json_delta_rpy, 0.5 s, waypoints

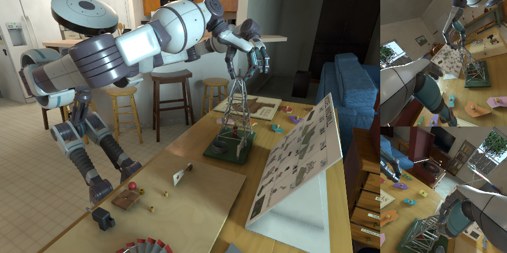R 730 262 291, 4 3 -100, 98 22 4, 27, tips 21 33 153, 33 80 155, 9 81 154. L 686 528 256, 20 -21 -96, -68 67 -29, 119, tips 21 14 152, 30 -130 154, 6 -130 154. Camera 1108 -537 491, -56 71 -44, 79 61 -2

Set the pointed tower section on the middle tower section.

{"right": {"position": {"x": -0.1, "y": -0.1, "z": -0.2}, "rotation": {"roll": 0.0, "pitch": 0.0, "yaw": 0.5}, "grip": 0.29, "thumb": {"thumb_x": -0.2, "thumb_y": -4.8, "thumb_z": 0.2}, "index": {"index_x": 0.2, "index_y": 4.5, "index_z": 0.2}, "middle": {"middle_x": 0.1, "middle_y": 4.5, "middle_z": 0.3}}, "left": {"position": {"x": 0.0, "y": -0.9, "z": 0.0}, "rotation": {"roll": 0.3, "pitch": 0.2, "yaw": 0.3}}}
